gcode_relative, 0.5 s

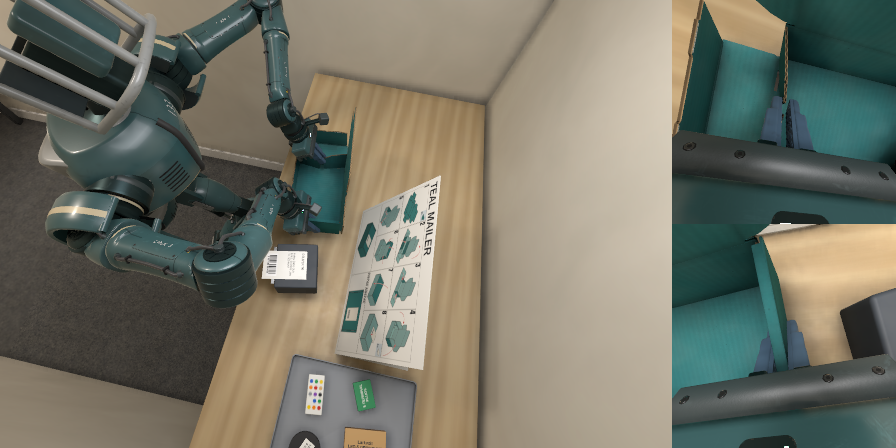R 449 -71 811, 50 -2 -87, -5 -100 0, 9. L 450 148 843, 50 -1 -86, -4 -100 -1, 7. Base. Camera 490 -429 1655, 2 40 -92, 100 5 4

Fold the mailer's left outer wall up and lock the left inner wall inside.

T1 G91 G1 X0.0 Y0.0 Z0.0 A0.0 B0.0 C0.0 S6.6
T2 G91 G1 X-3.7 Y11.7 Z32.4 A2.5 B3.6 C-16.9 S60.3
